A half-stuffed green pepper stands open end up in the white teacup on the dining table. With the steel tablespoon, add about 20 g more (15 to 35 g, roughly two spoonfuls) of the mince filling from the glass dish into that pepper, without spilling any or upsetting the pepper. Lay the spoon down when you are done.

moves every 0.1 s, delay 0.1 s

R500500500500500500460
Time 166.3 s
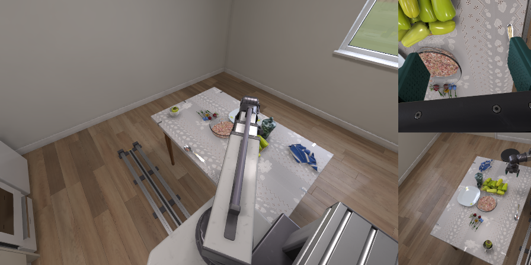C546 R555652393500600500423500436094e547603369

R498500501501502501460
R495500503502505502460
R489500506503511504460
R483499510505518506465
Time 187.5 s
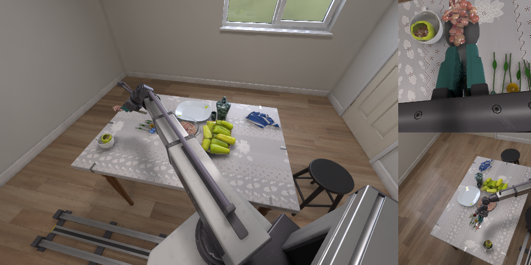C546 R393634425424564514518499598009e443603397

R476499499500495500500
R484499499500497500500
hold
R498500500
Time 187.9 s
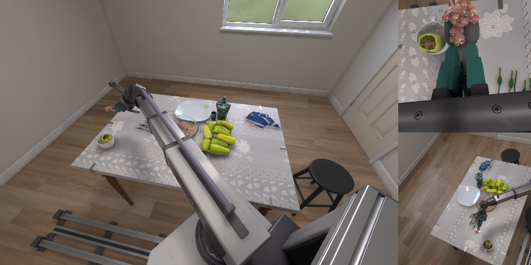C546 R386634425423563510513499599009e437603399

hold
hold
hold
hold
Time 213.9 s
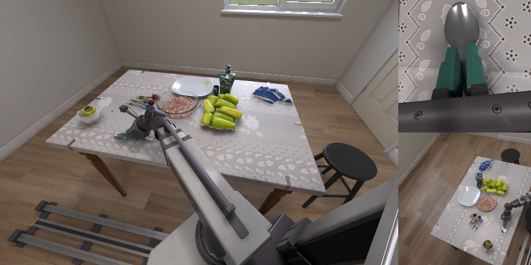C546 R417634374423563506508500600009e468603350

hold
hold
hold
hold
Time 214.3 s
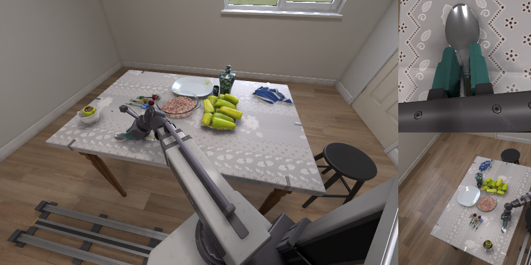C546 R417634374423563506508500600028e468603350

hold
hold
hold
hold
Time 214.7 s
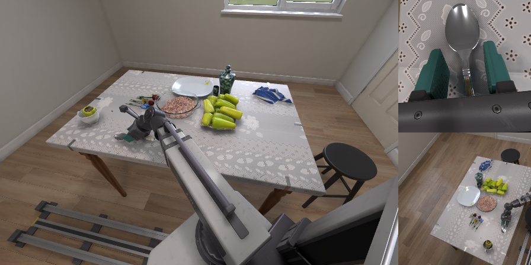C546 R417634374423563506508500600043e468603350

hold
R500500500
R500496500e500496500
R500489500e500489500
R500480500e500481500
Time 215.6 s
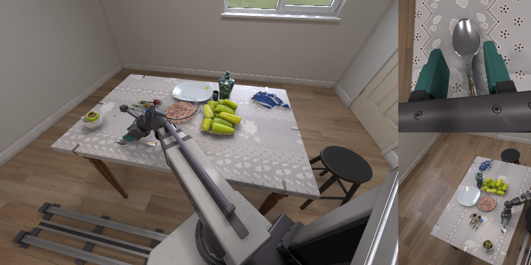C546 R417633374421562506508500600043e469603350

R499472500e500476500
R500472500e500475500
R500472500e500476500
R500472500e501475500
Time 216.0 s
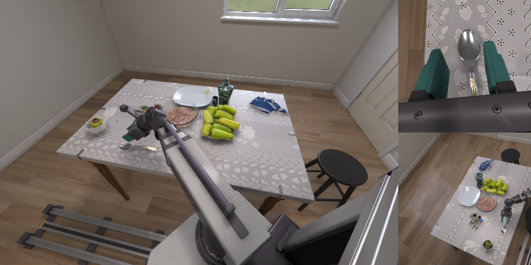C546 R417633374421562506508500600043e469604350

R500474500e499476500
R500479500e498477500
R500488500e498486500
hold
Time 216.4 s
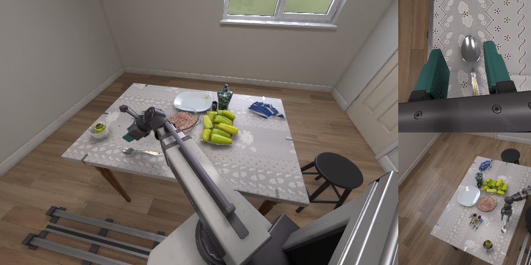C546 R417634374423563506508500600043e468603350

hold
hold
hold
hold
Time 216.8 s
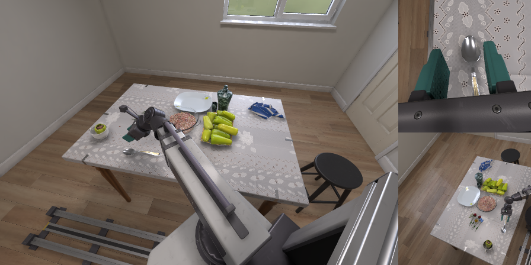C546 R417634374423563506508500600043e468603350

hold
hold
hold
hold
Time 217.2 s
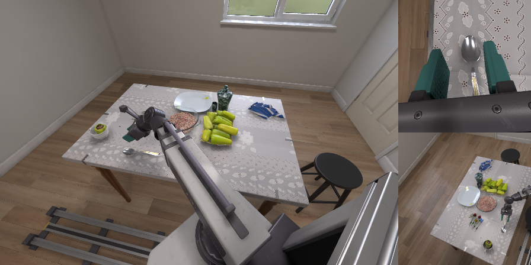C546 R417634374423563506508500600043e468603350

hold
hold
hold
hold
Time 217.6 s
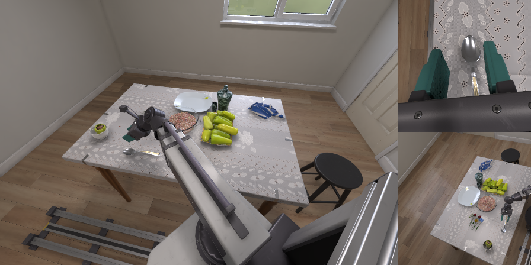C546 R417634374423563506508500600043e468603350

done
